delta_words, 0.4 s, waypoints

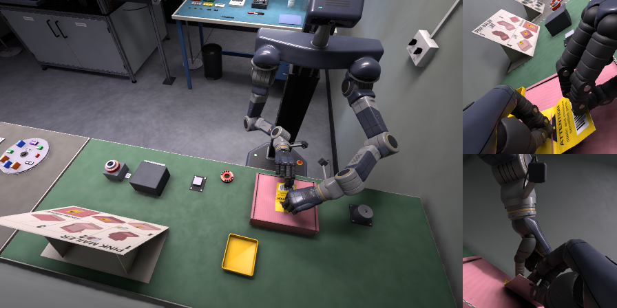R 230 745 397, -5 56 -83, -3 -83 -56, 0, tips 14 41 124, 23 52 124, 5 51 125, -10 43 55, -22 42 51. L 225 771 319, -20 98 -3, 97 20 13, 0, tips 15 -47 122, 25 -48 125, 6 -48 124, -10 -42 59, -22 -41 53. Base. Camera 1699, 1 81 59, 100 -1 0

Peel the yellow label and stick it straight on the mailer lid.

R right 0 tipaway 0t500498500i500502500m500502500r500500500l500500500 L down 7 away 1 tipaway 0t504475486i494514493m498513492r500499497l500499498 B500500500
